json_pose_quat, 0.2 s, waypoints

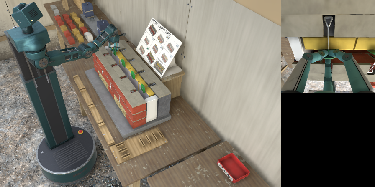R -43 623 1043, -2 1 -100, 77 -64 -2, 3, tips 0 -10 153, 8 5 152, -9 5 152. Base. Camera 1524 -312 2245, -58 45 -68, 61 79 0
{"arm": {"position": [-0.043, 0.623, 1.043], "rotation": [0.007, -0.906, -0.423, 0.009], "gripper": 0.003, "thumb": [0.000, -0.010, 0.153], "index": [0.008, 0.005, 0.152], "middle": [-0.009, 0.005, 0.152]}, "base": [0.000, 0.000, 0.000]}

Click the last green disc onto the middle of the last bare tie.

{"arm": {"position": [-0.043, 0.623, 1.031], "rotation": [-0.001, -0.906, -0.422, 0.010], "gripper": 0.000, "thumb": [0.000, -0.006, 0.153], "index": [0.005, 0.003, 0.153], "middle": [0.006, -0.003, 0.144]}}
